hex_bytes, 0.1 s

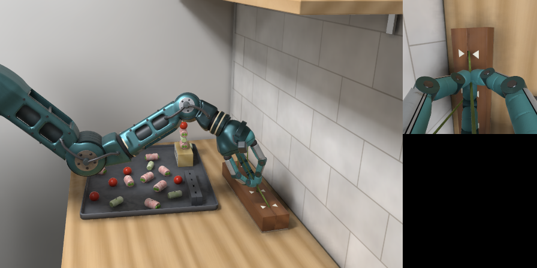R 136 471 951, 46 89 -6, -83 45 32, 0, tips 0 -6 152, 7 4 152, -7 4 152. Base. Camera 587, 0 35 94, 100 -1 0

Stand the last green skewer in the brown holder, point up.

7FE7F58017EC803801FFF800800800800800800800800800800800800
